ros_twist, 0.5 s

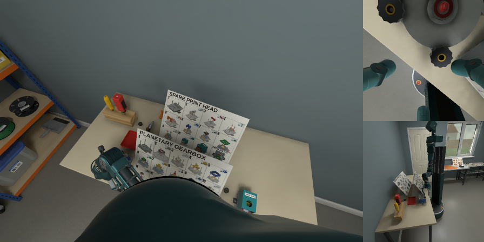R 381 235 95, 0 0 -100, -33 -94 0, 79, tips 0 -48 152, 41 24 152, -42 24 152. Base. Camera 97 -16 861, 55 -13 -82, -23 -97 0

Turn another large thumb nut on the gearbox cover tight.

twist: {linear: {x: 0.043, y: 0.010, z: 0.000}, angular: {x: 0.00, y: 0.00, z: 0.00}}
gripper: {position: 0.080}
thumb: {thumb_x: 0.000, thumb_y: 0.000, thumb_z: 0.000}
index: {index_x: 0.000, index_y: 0.000, index_z: 0.000}
middle: {middle_x: 0.000, middle_y: 0.000, middle_z: 0.000}
cmd_vel: {linear: {x: 0.000, y: 0.000}, angular: {z: 0.000}}
